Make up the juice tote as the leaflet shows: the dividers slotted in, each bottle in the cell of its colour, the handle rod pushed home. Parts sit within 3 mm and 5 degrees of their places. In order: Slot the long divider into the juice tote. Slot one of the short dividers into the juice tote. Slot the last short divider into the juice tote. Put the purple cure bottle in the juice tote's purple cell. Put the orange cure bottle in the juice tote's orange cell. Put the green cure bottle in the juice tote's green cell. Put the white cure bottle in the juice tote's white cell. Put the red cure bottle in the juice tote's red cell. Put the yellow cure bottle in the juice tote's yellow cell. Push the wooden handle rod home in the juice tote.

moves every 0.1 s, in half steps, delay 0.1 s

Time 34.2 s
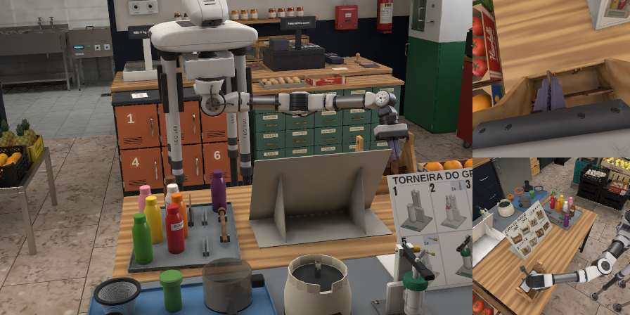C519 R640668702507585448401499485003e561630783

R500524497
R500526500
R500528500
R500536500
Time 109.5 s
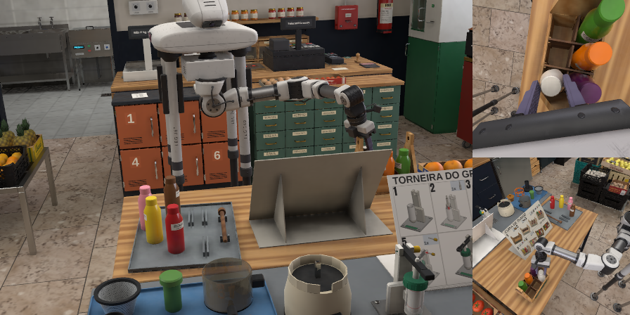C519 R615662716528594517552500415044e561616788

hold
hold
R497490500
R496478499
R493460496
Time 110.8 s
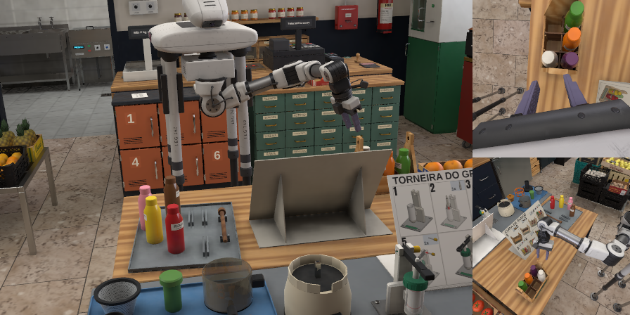C519 R597637706535592514539500408044e557598785

R403506444503532490503
R400510442503534490500
R399510443503534490500
R399508443502534488500
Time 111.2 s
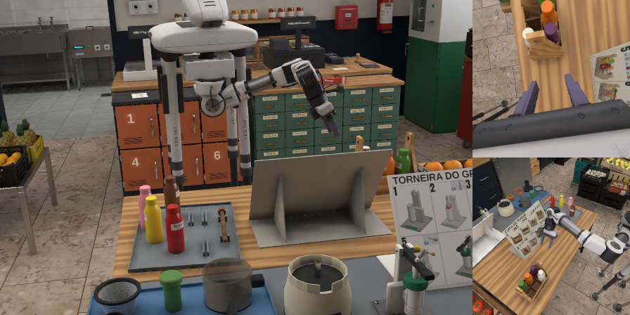C519 R577639695545589507516500401048e556596780

R399510440500534487500
R399510440499534489500
R397510442499534489503e491502448
R399508440499534489500e488500446
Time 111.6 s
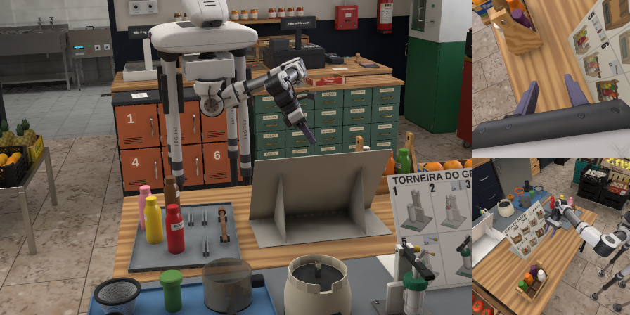C519 R556641682554584495492500400047e554595770

R399510440499536489504
R397510439498534490500
R396508441496534489500
R394508439495534490500
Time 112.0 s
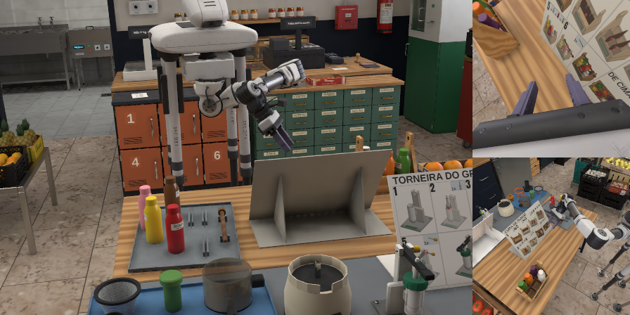C519 R535643670558579481468500405051e550594757

R396508441493534489500
R394510439493536489500
R395508438493536489506
R394510439494534492500
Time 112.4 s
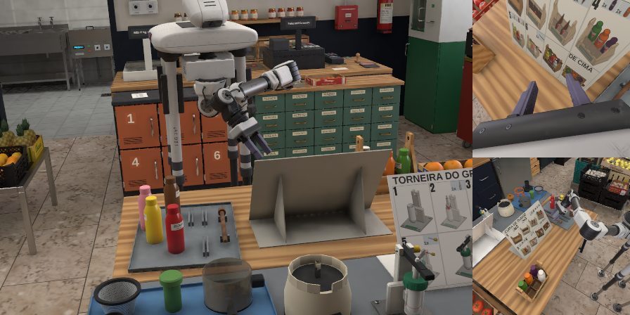C519 R514644657557574463445500416051e543593743

R394508439494534492503
R391508440491534492500
R391508440491536492500e456520437
R391510440491536492500e459530440
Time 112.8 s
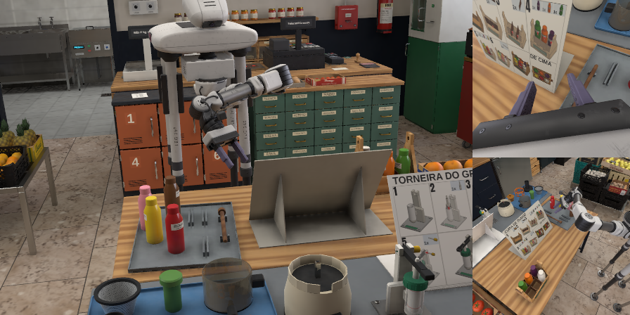C519 R492646644550568446427500432057e534595730

R391510440490534494509e454524443
R390508438490534494500
R391506440490534494503
R391508440488536495500
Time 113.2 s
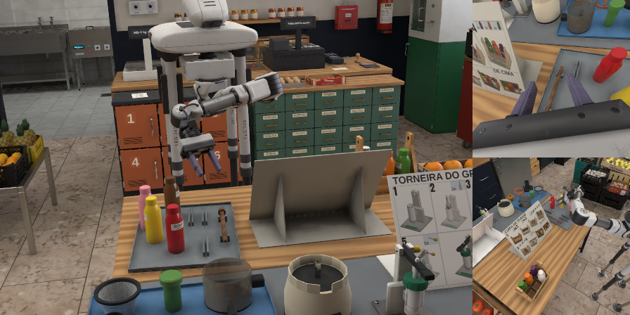C519 R469648631538562431413500451054e523599718

R396510441487534497504
R410514439490530497500
R425518440491524498500
R447520445493518499500
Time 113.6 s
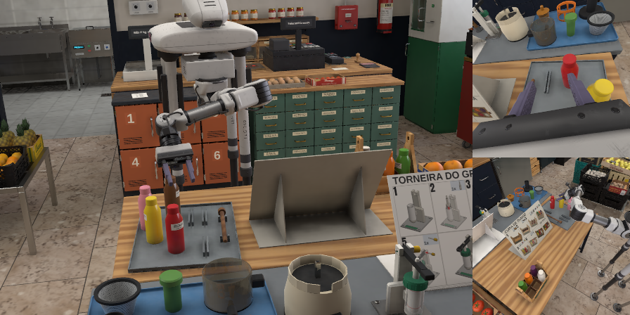C519 R450651619524556421404500471058e513604710

R466518453494514500500
R487514466497508500500
R498512477
R502508488
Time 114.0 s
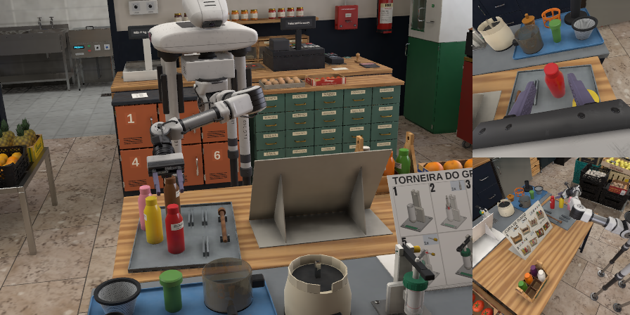C519 R446654611519554418403500477058e510608707

hold
hold
hold
R502502494
R503506490500500500503
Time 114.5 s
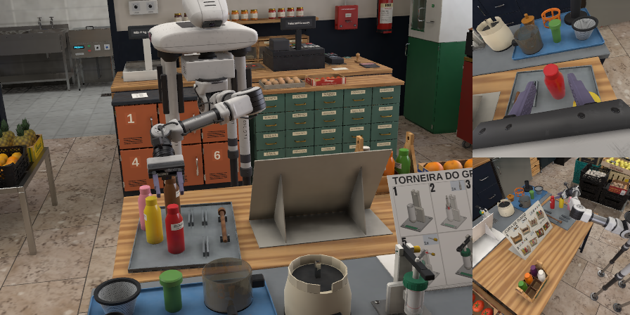C519 R446655610519554418403499477058e510609707

R506512481e493502496
R508518472500500500495
R510522464
R509528458500500500488
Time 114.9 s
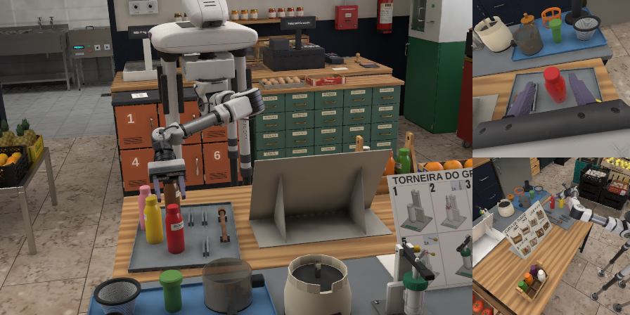C519 R448658605519554418403499477061e508611706

R510526461
R507520467500500500486
R504512477
R502508486
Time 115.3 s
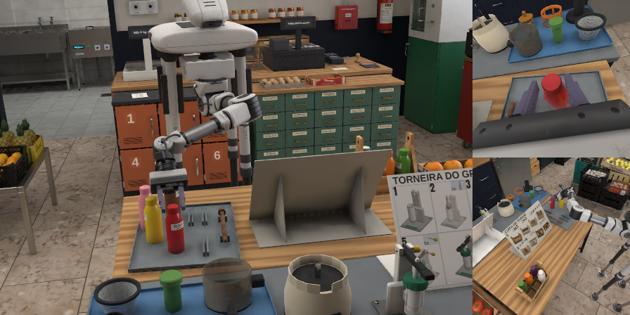C519 R449662598519554418403499476047e505615704

R502506494
R501502498
hold
R500500500500502500460
R500500500500500500460
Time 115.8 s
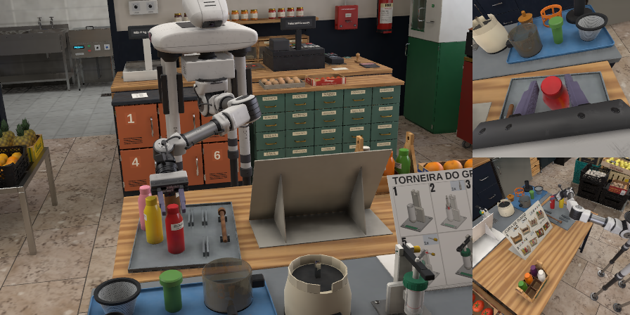C519 R449663597519554418403499477047e505615704

R500500500500500500460
R500500500500500500460
R500500500500500500490
R500500500500500500490
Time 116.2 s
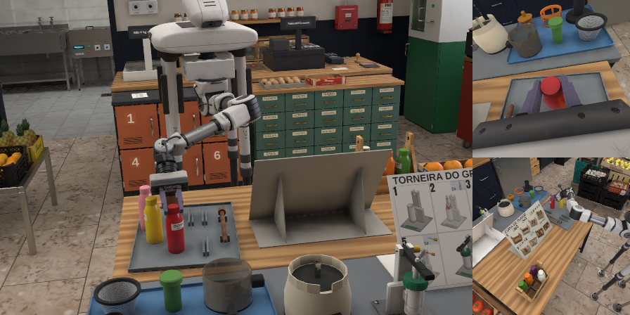C519 R449663597519554418403499477033e505615704

R500500500500500500490
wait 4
R500490500
R500478500
R500454500
R502436501
R509418508e510452513
